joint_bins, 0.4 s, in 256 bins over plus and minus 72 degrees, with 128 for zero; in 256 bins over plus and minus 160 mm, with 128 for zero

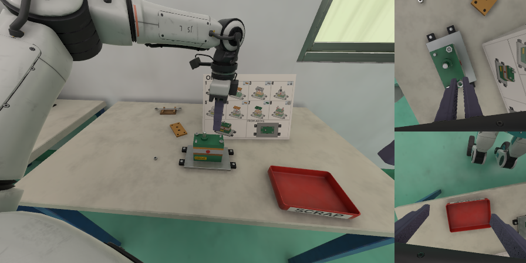R joints 145 47 -116 96 -52 103 -135, 400 -260 273, 0 1 -100, 0 100 1, 128. L joints 126 18 -122 74 -52 83 142, 526 122 157, 0 0 -100, 99 14 0, 12. Torso joints 299. Base. Head 24 38. Camera 149 34 430, 72 32 -62, 40 -92 0

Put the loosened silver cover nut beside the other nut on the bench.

128 128 128 128 128 128 128 255 129 154 133 147 116 134 51 0 128 128 128 128 128 128
